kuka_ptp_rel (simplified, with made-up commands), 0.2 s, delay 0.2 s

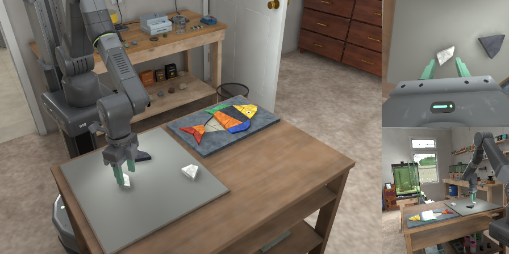R joints 5 49 80 0 50 -33, 592 -115 50, 0 0 -100, -46 89 0, 50. Torso joints 483. Base. Camera 1300 -426 719, -65 52 -56, 64 77 -3

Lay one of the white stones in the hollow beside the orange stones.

PTP_REL {A1 0.01, A2 0.75, A3 0.15, A4 0.00, A5 -0.90, A6 -0.01}
